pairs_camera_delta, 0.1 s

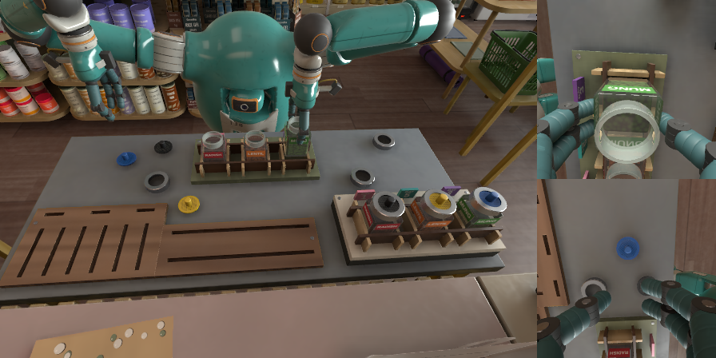R -364 -164 652, -3 64 77, -8 -77 63, 30, tips 0 -24 145, 12 23 147, -12 23 147. L 75 -126 712, -4 62 78, 7 78 -62, 55, tips 0 37 145, 12 -35 146, -12 -35 146. Base. Camera 595, 4 -63 -77

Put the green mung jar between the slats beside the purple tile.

R: position x=+0 y=+0 z=+0 grip=+1 thumb thumb_x=+0 thumb_y=+0 thumb_z=+0 index index_x=+0 index_y=+0 index_z=+0 middle middle_x=+0 middle_y=+0 middle_z=+0 | L: position x=+0 y=+1 z=+2 rotation rx=-0.1 ry=+0.0 rz=+0.1 grip=-15 thumb thumb_x=+0 thumb_y=-35 thumb_z=-12 index index_x=+0 index_y=+28 index_z=-8 middle middle_x=+0 middle_y=+28 middle_z=-8 | base forward=+0 left=+0 turn_left=+0.0
